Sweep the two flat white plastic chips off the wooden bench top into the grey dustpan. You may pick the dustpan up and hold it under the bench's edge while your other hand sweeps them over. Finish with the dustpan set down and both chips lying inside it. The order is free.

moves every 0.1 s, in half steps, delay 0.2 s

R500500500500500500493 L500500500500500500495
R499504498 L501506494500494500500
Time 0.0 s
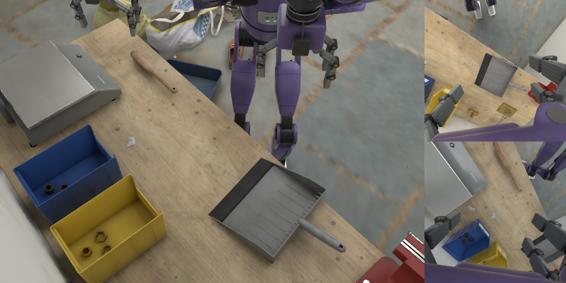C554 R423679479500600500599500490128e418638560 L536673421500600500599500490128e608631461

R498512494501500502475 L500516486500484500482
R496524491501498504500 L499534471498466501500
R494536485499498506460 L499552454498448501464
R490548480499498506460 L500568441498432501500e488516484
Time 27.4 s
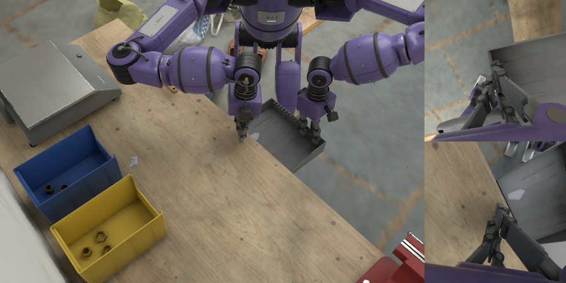C554 R505754445492600497600508501000e429701470 L565775457501599489422494437003e635668455

R387500473495480511500e445462567
R386498471497480512500
R386498471497480512500
R386498471497478512500
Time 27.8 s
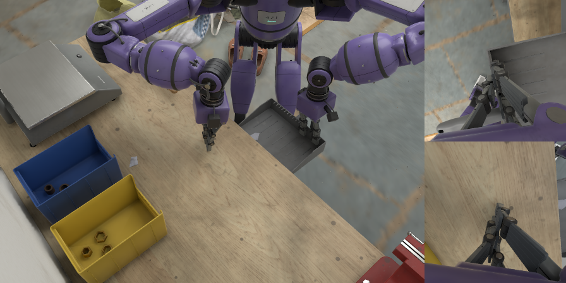C554 R477754438485599492597517519000e412692488 L565775457501599489422494437003e635668455

R386500471498478514500
R386498471498480514500
R387498473498480511500
R391502475498480511500e484474543
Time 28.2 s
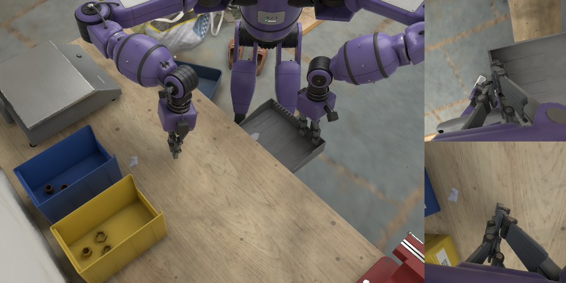C554 R451754431477597487591526534000e405686501 L565775457501599489422494437003e635668455

R399506476499482513500e489480533
R422514480498486511500
R445522485499490508500
R469522490
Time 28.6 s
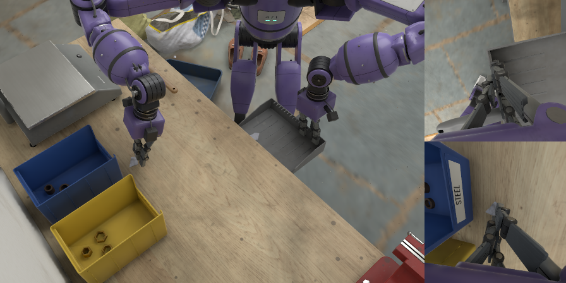C554 R430754426472595484583532545000e403683507 L565774457501599488422494437003e635668455

R488518497498498501500
hold
R500502500
hold
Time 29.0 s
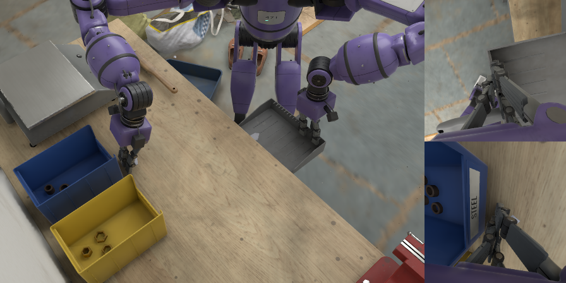C554 R422759424470594482580535549000e402684509 L565775457501599489422494437003e635668455

hold
hold
R500506500
R503512500502500499500
R509512506507500490500
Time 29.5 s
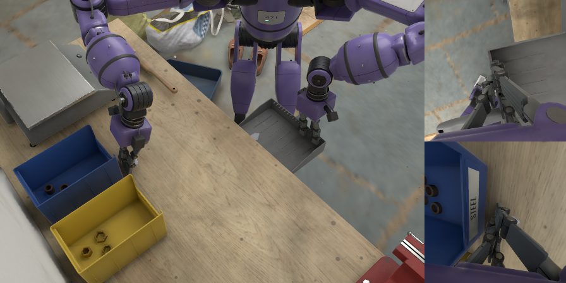C554 R422759424470593481580536549000e402684509 L565775457501599489422494437003e635668455

R517506510512500479500
R523506515516500474500
R527506517516500474500
R533506518516504474500
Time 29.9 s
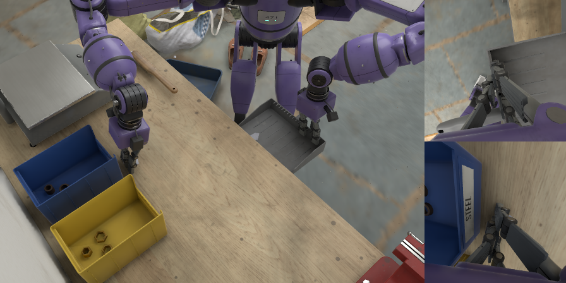C554 R423760425479597487583525550000e402684509 L565775457501599489422494437003e635668455

R537506520514510475500
R540506521508520484500
R544506520504530492500
R551506520502536496500
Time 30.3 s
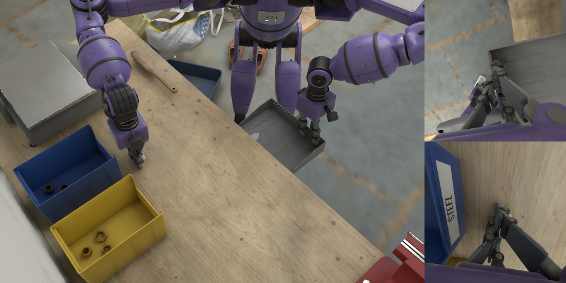C554 R429760429495600497588505547000e402684508 L565775457501599489422494437003e635668455

R552506517502538499500
R557506514502536499500
R560506511500532497500e508504480
R563510509500520497500
